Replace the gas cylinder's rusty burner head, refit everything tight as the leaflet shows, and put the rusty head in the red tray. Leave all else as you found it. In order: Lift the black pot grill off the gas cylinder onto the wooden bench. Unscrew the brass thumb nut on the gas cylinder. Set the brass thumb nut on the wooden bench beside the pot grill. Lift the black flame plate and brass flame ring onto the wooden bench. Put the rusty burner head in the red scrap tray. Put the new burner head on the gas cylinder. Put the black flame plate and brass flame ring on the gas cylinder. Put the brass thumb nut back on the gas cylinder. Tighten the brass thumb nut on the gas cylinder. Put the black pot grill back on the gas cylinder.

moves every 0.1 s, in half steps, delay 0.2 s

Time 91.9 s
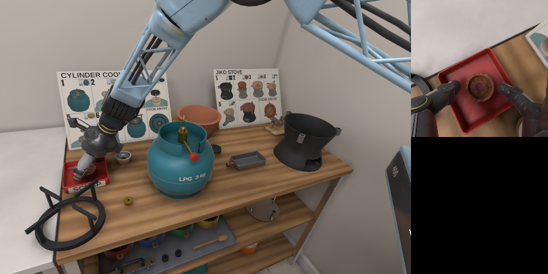C531 R418620395452588504509500600070t500452676i530624658m500545678r470623658e519478344

R561490572498510477500i500502498
R567496580497510475500e490520493
R562496573497508475500i500503497e489524498
R557500565496508478500e489528505
R542512549498506484500e491526509
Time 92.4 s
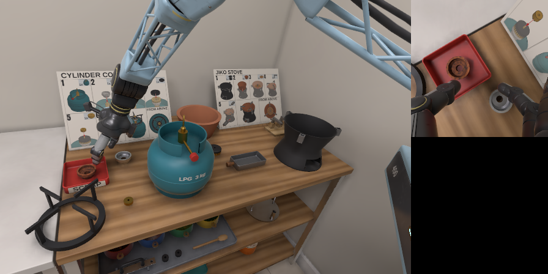C531 R431615409467594504516501599070t500452676i530622659m500546678r470624657e518479341

R524522527
R507520510
hold
R500502500
hold
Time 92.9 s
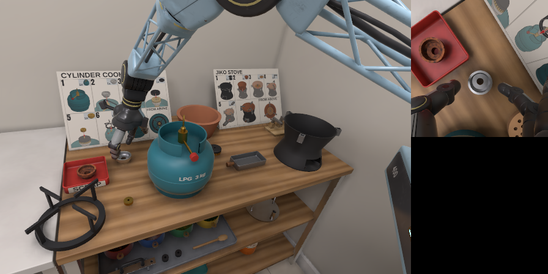C531 R438619418476597504519501598070t500452676i530622659m500546678r470624657e516484344

hold
R498504501
R498512501
R500524500500502497500
R500534500
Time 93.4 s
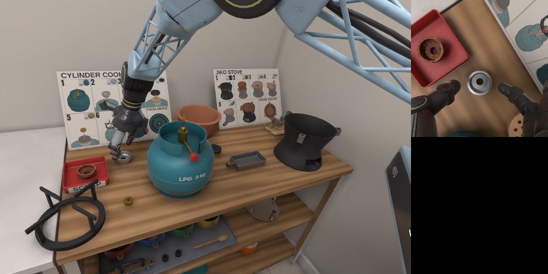C531 R438620418476597504519500598070t500452676i530622659m500546678r470624657e516485344

R500536500
R501530502
R500516500
hold
hold
